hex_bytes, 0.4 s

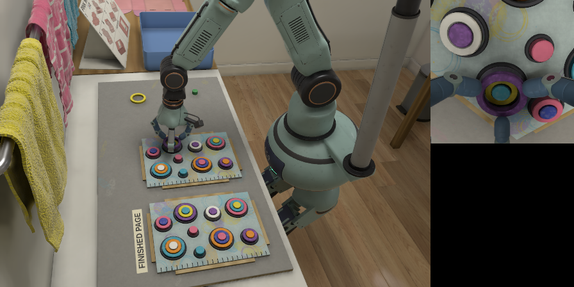R -65 799 851, -1 100 0, -85 -1 -53, 48, tips 0 -32 135, 27 16 134, -27 16 134. Base. Camera 839, 6 68 73, 100 -9 0

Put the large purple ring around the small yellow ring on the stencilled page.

8017FC890800800800C5180080080080C80180D7FB7EC7FE800800800
